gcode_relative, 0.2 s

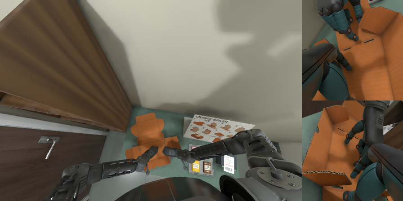R 100 -125 868, 8 0 -100, 33 94 3, 17, tips 15 24 124, 15 69 126, 6 43 71, -10 40 66. L 121 -8 837, 3 1 -100, -44 90 0, 46, tips 13 -6 124, 14 -91 125, 6 -44 73, -10 -41 64. Base. Head -12 69. Camera 215 -12 1809, 35 -8 -93, -21 -98 0

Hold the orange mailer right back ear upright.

T1 G91 G1 X16.3 Y-0.4 Z16.5 A0.2 B0.7 C-0.5 S16.8
T1 M100 (middle) 0.0 0.0 1.2
T2 G91 G1 X0.0 Y0.0 Z0.0 A0.0 B0.0 C0.0 S51.1
